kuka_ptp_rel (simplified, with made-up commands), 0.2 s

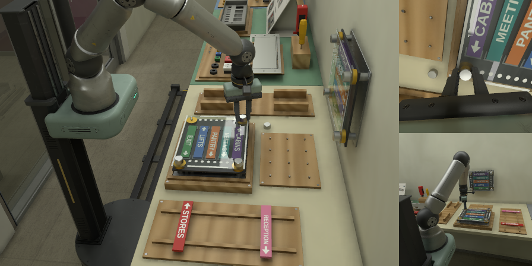R joints 34 43 41 105 -37 47 99, 550 -34 74, 0 0 -100, -96 -29 0, 24. Torso joints 538. Base. Camera 608 -1093 786, -15 79 -59, 99 14 -7

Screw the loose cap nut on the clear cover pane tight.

PTP_REL {A1 -3.79, A2 -1.91, A3 -5.38, A4 -0.04, A5 5.08, A6 -1.74, A7 19.93}
GRIP(0.0)
